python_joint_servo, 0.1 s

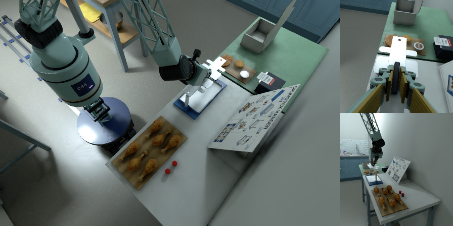R joints -15 39 115 80 45 36, 693 427 211, 0 72 -69, 100 0 0, 13. Torso joints 224. Base. Camera 982 -157 956, -32 35 -88, 74 67 -1
arm.servo_j([-0.270, 0.679, 2.013, 1.388, 0.782, 0.635])
arm.gripper.move(0.013)
torso.move(0.224)
base.move(0.000, 0.000, 0.000)

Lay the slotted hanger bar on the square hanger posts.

arm.servo_j([-0.269, 0.677, 2.016, 1.390, 0.783, 0.632])
arm.gripper.move(0.000)
